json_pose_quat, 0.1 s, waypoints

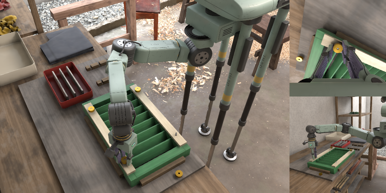R 757 235 99, 0 0 -100, 41 -91 0, 25. Base. Camera 1007 747 981, -39 -59 -71, -83 56 0
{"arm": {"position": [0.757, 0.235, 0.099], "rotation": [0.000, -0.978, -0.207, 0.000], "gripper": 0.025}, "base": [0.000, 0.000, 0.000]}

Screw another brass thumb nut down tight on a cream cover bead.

{"arm": {"position": [0.758, 0.234, 0.099], "rotation": [0.000, -0.999, 0.054, 0.000], "gripper": 0.000}}
